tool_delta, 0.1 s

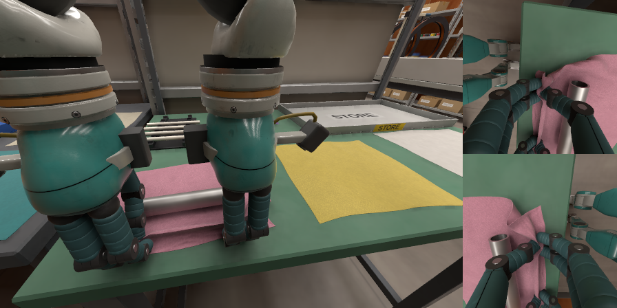R 7 184 132, 0 100 0, 22 0 -98, 0, tips 0 -7 146, 12 3 146, -12 5 147. L -111 183 110, 0 100 -1, -21 1 98, 0, tips 0 7 146, 12 -5 147, -12 -4 147. Base. Head -9 31. Camera 201, 0 52 85, 100 0 0

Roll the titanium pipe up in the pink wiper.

R501500500500500500500t500523487i500484492m500483491 L501500499500500500500t500476486i500516492m500519490 B500500500
